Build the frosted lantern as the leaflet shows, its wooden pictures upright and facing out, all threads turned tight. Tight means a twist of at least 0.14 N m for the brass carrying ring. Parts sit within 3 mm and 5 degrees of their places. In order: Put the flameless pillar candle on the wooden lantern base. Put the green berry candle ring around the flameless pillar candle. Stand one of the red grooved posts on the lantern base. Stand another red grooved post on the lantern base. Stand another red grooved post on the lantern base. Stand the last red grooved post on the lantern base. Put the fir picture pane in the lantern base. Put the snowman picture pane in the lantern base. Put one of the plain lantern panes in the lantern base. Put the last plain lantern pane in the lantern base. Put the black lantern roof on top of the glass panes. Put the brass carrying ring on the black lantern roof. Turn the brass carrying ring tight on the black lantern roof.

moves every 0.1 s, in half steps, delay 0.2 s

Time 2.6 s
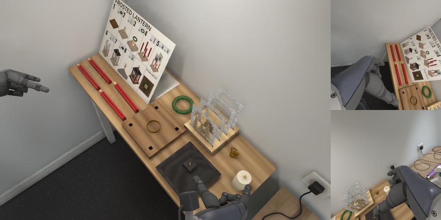C557 R531636292511558581599502485071t515488623i516605624m506544574r490540567l479539560e466670221 L404642368574563524559457432072t515512623i516395624m506457574r490460566l479461560e342655302

hold
hold
R505496509504498498500t500502501i500498501 L502506504505502504500
R513494525504498495500t500510501i499490501 L507518512509504509500
R524492549506496490500t500512501i499489501 L511534526516510514500
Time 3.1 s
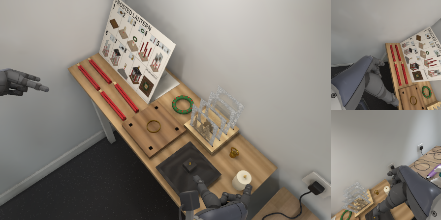C557 R532636292511557582599502485071t515488623i516605624m506544574r490540567l479539560e466670222 L404643369573564524559458431072t515512623i516395624m506457574r490460566l479461560e342656302

R534486573510492485500t500513501i500487501 L514546535524516519500
R540480592515490481500i500494500 L516554539530522523500e504518460
R542476605517488480500i500495500 L519554540533528523500e502516456
R536470610517488477500t500502498 L513546534535534522500e499512455
R528462609518488475500t500504500i501489500m500500499r500500499l500500499 L508538528533536519500e488506461
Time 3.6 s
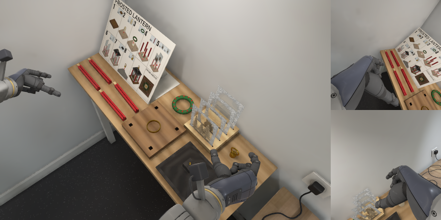C557 R542631317511545588599487494048t515503625i515589625m506544574r490540567l479539560e472671235 L408657380565571527548489413072t515512623i516394624m506457574r490460566l479461560e343660294

R520458610517486473500t500501500i500499500m501500500l501500500 L500530521529540516500e471492475
R512454612516484471500 L491522516525542516500e450474490
R503448609517484468500t500499500m500500501l500500501 L478514509519542519500e431452507
R498444607519484467500 L470510502512540523500e423434521
R491442602518482466500i500501500 L464506496505540527500e422420532
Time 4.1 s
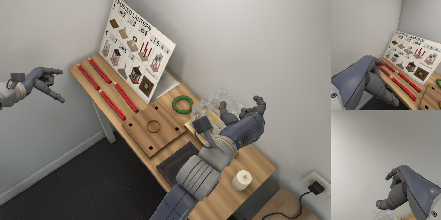C557 R546620345508531595593464503045t515505625i515587625m507544574r490540566l479539559e479667251 L407664385562576521515514402072t515512623i516395624m506457574r490460566l479461560e333655289

R488442597517480464500 L462502493498538530500
R484444585515478465500 L464496487493536533500
R486450571514478467500 L468490483492536536500
R489460551512482471500 L471486484491532534500
R495472534509484475500 L475484484491526530500
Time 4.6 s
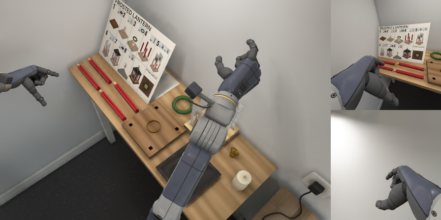C557 R541604371497516599576436513046t515505625i515588625m506544575r490540566l478539560e493660262 L396665382541591500476511403072t515512623i516394624m506457574r490460566l479461560e316633299

R499484516505484479500 L484486486493518522500
R505496502499486485500 L491490491496510514500
R509514486490488489500
R509530470482488491500
R505552454470488495500 L499498498500500500500
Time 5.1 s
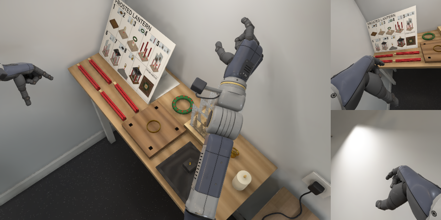C557 R541603375485518597560424523046t515505625i515588625m506544575r490540566l478539560e517651253 L391663379524597490461500408072t515512623i516394624m506457574r490460566l479461560e314623304

R500570444462490500500
R489584436456490503500
R480590432453490505500
R472590429452490503500e524472426
R466586427454488502500
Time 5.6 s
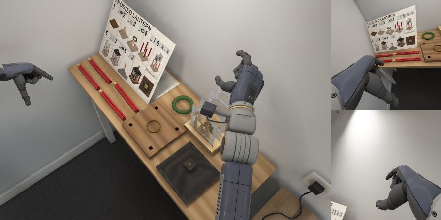C557 R540623360478549584558437552046t515505625i515588625m506544575r490540566l478539560e529644231 L391663379524597490461500408072t515512623i516394624m506457574r490460566l479461560e314623305

R464582424456488503500
R461578421458488502500
R459574418458486502500e506478447
R460570415458484502500e507472449
R458564412460484501500e504472452
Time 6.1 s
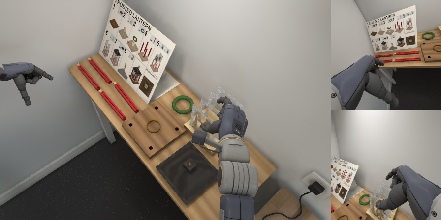C557 R528649336468579552551468580046t515505625i515588625m506544575r490540566l478539560e531639214 L391663379524597490461500408072t515512623i516394624m506457574r490460566l479461560e314623305

R458560412462484500500e502474456
R460552417465486503500e502476461
R466542427471488502500e502478470
R476528447479490500500e501484481
R486514469487492500500 L501498497
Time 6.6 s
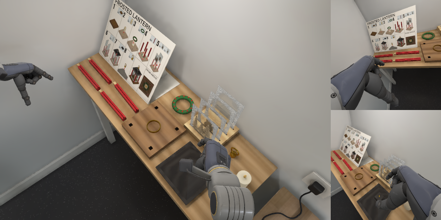C557 R519663315462590524542494591046t515505625i515588625m506544575r490540566l478539560e531633201 L391663379524597490461500408072t515512623i516394624m506457574r490460566l479461560e314623305

R494506485
hold
hold
hold
hold
hold
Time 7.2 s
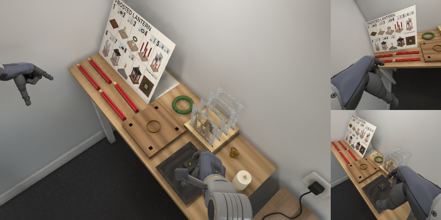C557 R517665310461591517539500592046t515505625i515588625m506544575r490540566l478539560e531632199 L391663379524597490461500408072t515512623i516394624m506457574r490460566l479461560e314623305

R499498498 L498498496
hold
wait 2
B503502496
B512507486
B525513472
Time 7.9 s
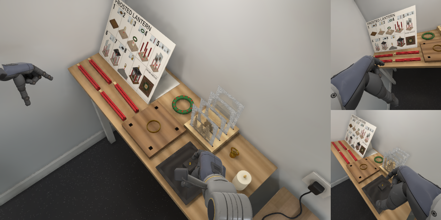C557 R517665310461591517539499592046t515505625i515588625m506544575r490540566l478539560e530632200 L392662379524597490461500408072t515512623i516394624m506457574r490460566l479461560e314623305

B537519459
R500502512 L500508512 B546523449
R501502509498500501500 B551525444
B550525444
B545523449
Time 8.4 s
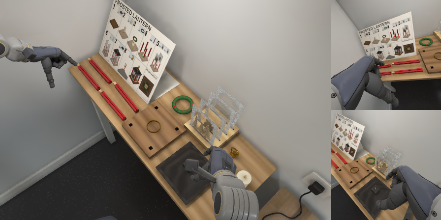C557 R529665317465591523555500583046t515505625i515588625m506544575r490540566l478539560e524632205 L418663408522597486445500416072t515512623i516394624m506457574r490460566l479461560e327623343

B537519457
B527514469
B514507484
hold
hold
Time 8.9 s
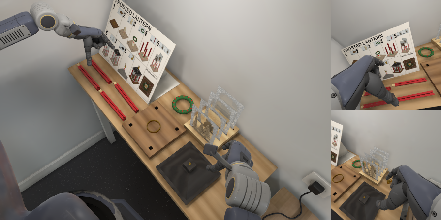C557 R538665320468591527565500576046t515505625i515588625m506544575r490540566l478539560e518632209 L439663424519597483435500424072t515512623i516394624m506457574r490460566l479461560e342623374

hold
hold
hold
hold
hold
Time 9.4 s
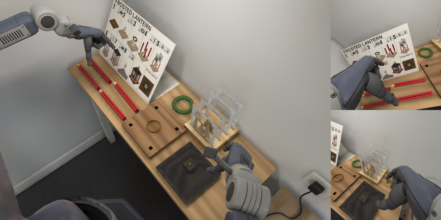C557 R538665319468591527564500576046t515505625i515588625m506544575r490540566l478539560e518632210 L438663422520597483436500423072t515512623i516394624m506457574r490460566l479461560e342623374

hold
hold
R500500497
R504506499500504500500
R511512500501512501500
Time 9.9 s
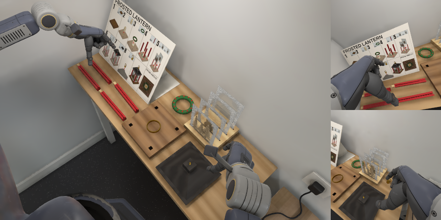C557 R538665319468591528564500576046t515505625i515588625m506544575r490540566l478539560e518632210 L438663422520597484436500423072t515512623i516394624m506457574r490460566l479461560e342623374

R524522496501522501500
R534534491503530500500
R542544491504538501500
R547548493504544501500
R549552493504546501500
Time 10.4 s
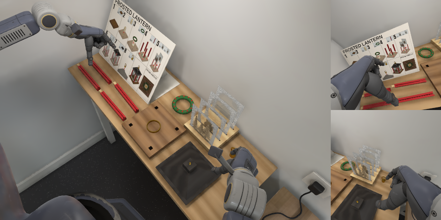C557 R546673319474589536580499560046t515505625i515588625m506544575r490540566l478539560e513639210 L438663423520597483436500423072t515512623i516394624m506457574r490460566l479461560e342623374

R549552493504546501500
R549552493504546501500
R549550493504546501500e462552544
R545544494503542500500e468544544
R538538496503536500500e472538543
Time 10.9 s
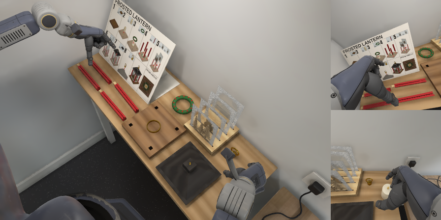C557 R562688318492587548599500517046t515505625i515588625m506544575r490540566l478539560e501654219 L438663423520597483436500423072t515512623i516394624m506457574r490460566l479461560e342623374

R527528496503526500500
R516518496500516500500
hold
R500502497500502500500
hold
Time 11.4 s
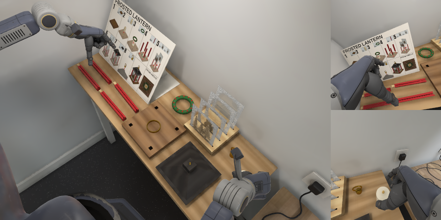C557 R567694318500587550600500500046t515505625i515588625m506544575r490540566l478539560e497660226 L438663423520597483436500423072t515512623i516394624m506457574r490460566l479461560e342623374

hold
R499506499
R499518499
R499532499
R500542497
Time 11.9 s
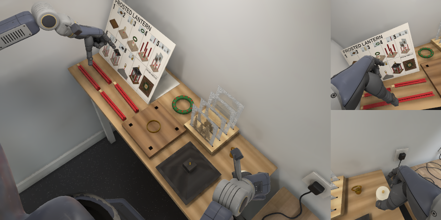C557 R567696317500587550600500500046t515505625i515588625m506544575r490540566l478539560e496661227 L438663423520597483436500423072t515512623i516394624m506457574r490460566l479461560e342623374

R500544497
R499542499e492504506
R499530499e497502503
R500518497
hold
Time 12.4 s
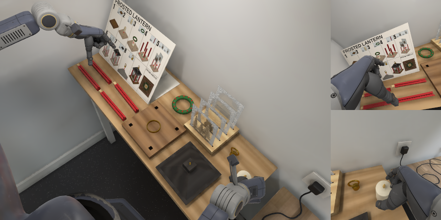C557 R567706318500587550600500500046t515505625i515588625m506544575r490540566l478539560e493662228 L438663423520597483436500423072t515512623i516394624m506457574r490460566l479461560e342623374

hold
R499498499
hold
Rt500502500i500496500
Rt500503500i500495500
Ri500495500
Rt500503500i500495500
Ri500495500
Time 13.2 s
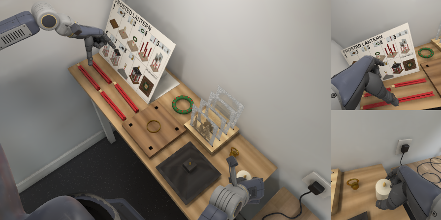C557 R567707317500587550600500500041t515507625i515584625m506544575r490540566l478539560e493663228 L438663423520597483436500423072t515512623i516394624m506457574r490460566l479461560e342623374

Rt500502500i500495500
Rt500502500i500495500
Rt500503500i500495500
Rt500503500i500495500
Rt500503500i500495500
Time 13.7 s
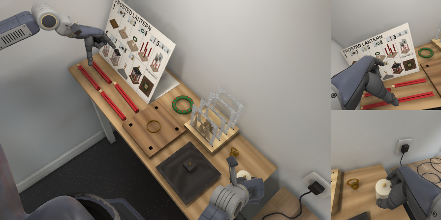C557 R567707317500587550600500500035t515510625i515577625m506544575r490540566l478539560e493663228 L438663423520597483436500423072t515512623i516394624m506457574r490460566l479461560e342623374

Rt500504500i500495500
Rt500501500i500499500
Rt500508499i501492498m500500498r500500499l501500499
Rt501516498i502485497m500500497r500500497l501500497
Rt501521497i502480495m500500497
R499492499m500500497r500500497l501500497
R497484500t501522496i502479495m500500497r500500497l501500497
R489472506m500500497
R475464514m500500497r500500497l500500498
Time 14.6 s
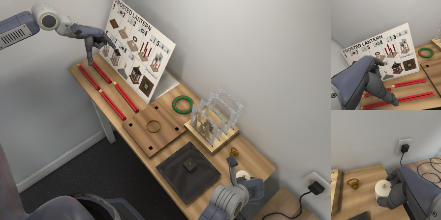C557 R567707318500587550600500500029t515513625i515572625m506544571r490540562l479539557e493663228 L439663423520597483436500423072t515512623i516394624m506457574r490460566l479461560e342623374

R452458531m500500497r500501497l500500498
R432458545e476516527
R415460557m500500497r500501498l500501498e470518535
R405466564e465520544
R401470568500496500500e465520550
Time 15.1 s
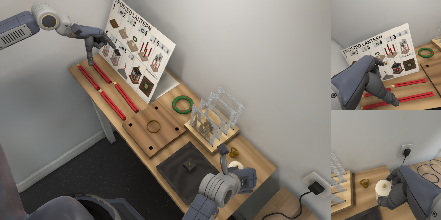C557 R555697326500587550600500500029t515514624i514573625m506544566r490540558l479539553e487666234 L438663423520597483436500423072t515512623i516394624m506457574r490460566l479461560e342623374

R403474567500494500500m500501498r500501499l500501499e465518550
R407480562500488500500e465514544
R411486558500484500500e472508537
R411492558500480500500r499501499l500501499e501504527
R411496561501476501500e540498520
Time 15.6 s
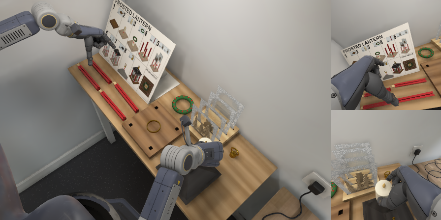C557 R527689346497587550600500508029t515514624i514573625m506545563r490541557l478541552e478670246 L438663423520597483436500423072t515512623i516394624m506457574r490460566l479461560e342623374

R408500564501474501500e565492525
R404504568500474500500e572486538
R403510567500474500500e565484551
R405512564503474500500e554484556
R420516553501478501500
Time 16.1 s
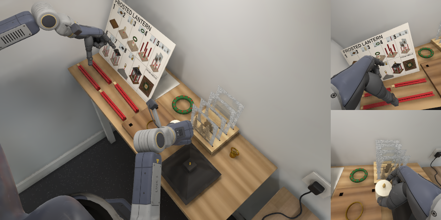C557 R501691364485587547595500530029t515514624i514573625m506545563r490542556l478542551e493668256 L439663423520597483436500423072t515512623i516394624m506457574r490460566l479461560e342623374

R441518537500484500500
R465514521500490500500
R484512507
R497506500
R500502497
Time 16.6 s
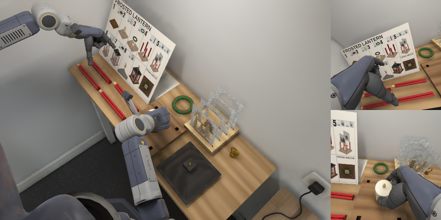C557 R487695373480587545591500542029t515514624i514573625m506545563r490542556l478542551e498666265 L438663423520597483436500423072t515512623i516394624m506457574r490460566l479461560e342623374

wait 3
R500498497
hold
R501502499
R503506500
R503508500
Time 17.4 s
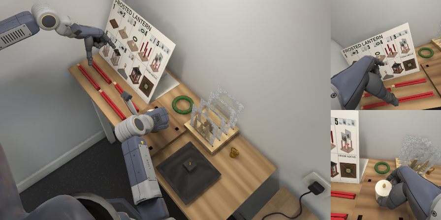C557 R487696374479587545591500542029t515514624i514573625m506545563r490542556l478542551e498666265 L438663423520597483436500423072t515512623i516394624m506457574r490460566l479461560e342623374

R504508499
R504508499
R501510499
R500510497t500521496r500501500
R500510497
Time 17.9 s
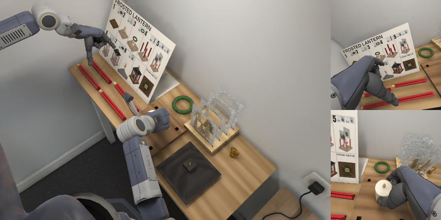C557 R488698374479587545591500542029t515514624i514573625m506545563r490542556l478542551e497666265 L438663423520597483436500423072t515512623i516394624m506457574r490460566l479461560e342623374

R500508497
R500506497
R500504497
hold
hold
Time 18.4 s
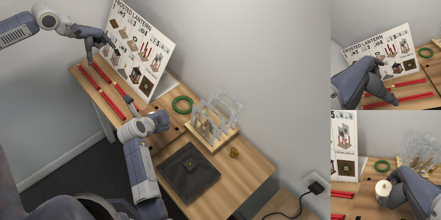C557 R488701374479587545591500542029t514514624i514573625m506545563r490543556l478542551e497666264 L438663423520597483436500423072t515512623i516394624m506457574r490460566l479461560e342623374

Rt501511499i502489498
R500498497t500501500i500500501
R500496497t500499500i500502500
Rt500497500i500503500 L501498496
R500494497t500496500i500503499 L508500489499496499500
R500486497t500493500i500510500m500499503r500499502l500499501e508496503 L520504477500490497500
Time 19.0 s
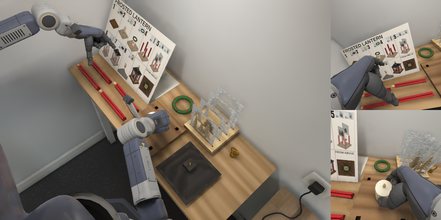C557 R488701374479587545591500542032t514512624i515575626m506545563r490543556l478542551e497666264 L438663423520597483436500423072t515512623i516394624m506457574r490460566l479461560e342623374

R500474497t501493500i500511500m500500506r500500504l501498505e511494506 L537510460500478494500
R501460496t501497500m500500506r500499503l500499503e513492507 L555516445497470492500
R504450493m500500506r500498506l501498505e516492507 L571522432494462489500
R510446487500498500500m500499505l501499504e516494501 L579526426496458487500
R525448472500494500500t500501500m500499504r500500504l501499504e508500477 L585530429497456486500
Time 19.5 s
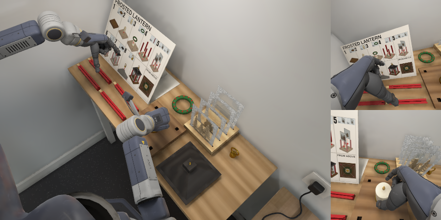C557 R488694374479587545591500542045t515505624i515586626m506544569r490542560l478540554e499665265 L448666414527595486451501413072t515512623i516394624m506457574r490460566l479461560e348631374

R541454453499488499500m500500503r500500502e501506453 L587534438496458487500
R558460433499484499500r500500502l500500502e469516432 L590542449497462489500
R570464421497482497500e421528430 L589548462499464490500
R576464415497480497500e412522444 L589554473499472493500
R579466412497480497500r500500501e445510459 L589560487500480494500
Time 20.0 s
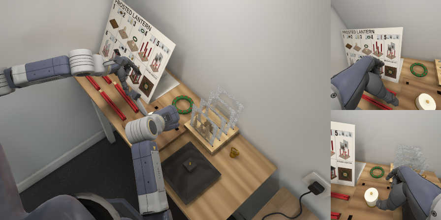C557 R499682362476587542586500550044t515506624i515587626m506544574r490541565l478539559e492668252 L473676398542591495486501401072t515512623i516394624m506457574r490460566l479461560e373651372

R583466411496480496500 L591564503499488496500
R583468408496480496500 L592568512
R583466408496478496500 L588570522
R579466409496478499500e565472446 L582568531e579480511
R570468418496480499500e566466447 L572562535e575476510
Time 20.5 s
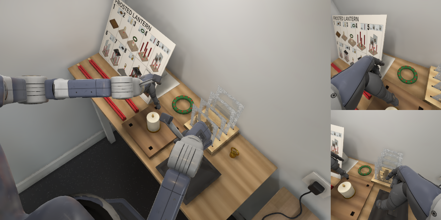C557 R521672338471589535576499565044t515506624i515587626m506544574r490540566l478539560e487668242 L497694397545589499500499400072t515512623i516394624m506457574r490460566l479461560e398654373

R562472429497484497500e552470456 L561552535e569478504
R542478449499488499500 L542536525e552484501
R525486469 L524520518e534488500
R508492486500496500500 L510506513
L500500506501500499500
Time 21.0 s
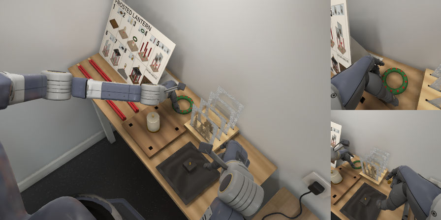C557 R538665319468590528565499576044t515506624i515587626m506544574r490540566l478539560e499661231 L514709404545589500500500400072t515512623i516394624m506457574r490460566l479461560e413649373

hold
hold
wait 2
R497500500 L499498501
hold
L499498501
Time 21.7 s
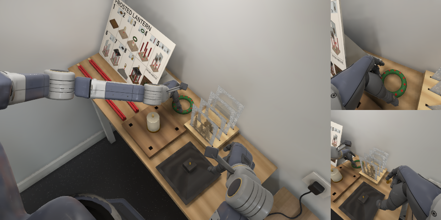C557 R538665319468590528564499577044t515506624i515587626m506544574r490540566l478539560e499661231 L515709405546589500500500400072t515512623i516394624m506457574r490460566l479461560e414649373

hold
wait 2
L497504500
L497512500
L497524500
L497532500
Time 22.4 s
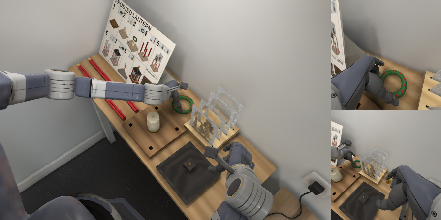C557 R538665319468590528564499577044t515506624i515587626m506544574r490540566l478539560e499661231 L515711406546589500500500400072t515512623i516394624m506457574r490460566l479461560e414649373

L497532500
L497528500
L497520500
L499510499
L497504500
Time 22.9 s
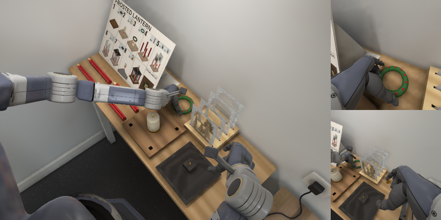C557 R538665319468590528564499577044t515506624i515587626m506544574r490540566l478539560e499661231 L515718406545589500499500400072t515512623i516394624m506457574r490460566l479461560e416650371

L497500500
hold
hold
Lt500495501i500504501
hold
Li500505501
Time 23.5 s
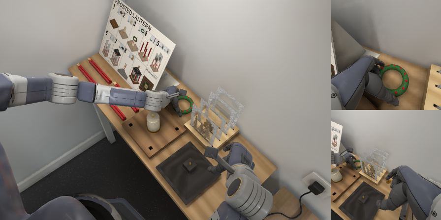C557 R538665319468590528564499577044t515506624i515587626m506544574r490540566l478539560e499661231 L515719406546589500500500400072t515512623i516395624m506457574r490460566l479461560e417650370

Lt500493501i500508501
hold
Li500504501
Lt500490502i500508502m500500497r500499498l500500498
Lt500489502i500510502r500500497l501500497
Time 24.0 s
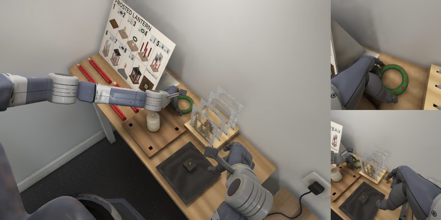C557 R538665319468590528564499577044t515506624i515587626m506544574r490540566l478539560e499661231 L515719406546589500500500400063t515507624i516401625m506457574r490460566l479461560e417650370

L499494499i500511502m500500497r500500497
L499488499i500511502m500500497r500500497l501499497
L493474496m500500497r500500497
L483456489m500500497r500500497l500500498e475498514
L472438477m500500497r500500497l500500498e459502516
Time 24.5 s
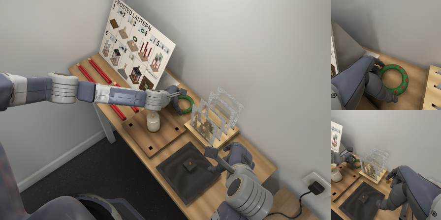C557 R538665319468590528564499577044t515506624i515587626m506544574r490540566l478539560e499661231 L515716406546589500500500400062t515506624i515401625m506456569r490460562l479460555e415651371

L459422465e446508511
L446414452500504500500m500500497r500499497l500499498e436514504
R497498500 L438410444500510500500e431514499
L432414438500516500500m500500497l500499498e426512495
L429422435499524501500e422508493
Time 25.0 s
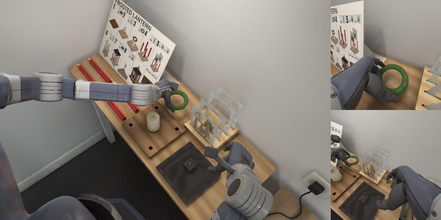C557 R538665319468590528564499577044t515506624i515587626m506544574r490540566l478539560e499661231 L503696395546589499496501400062t515506624i515401625m506456565r490460558l478459553e400653373

L431446437499532501500m500499498r500499499l500499499e418504492
L438480441500540500500e414500490
L450510451500540500500e422494490
L465532465499532501500r499498499e441490495
L482538479499522501500
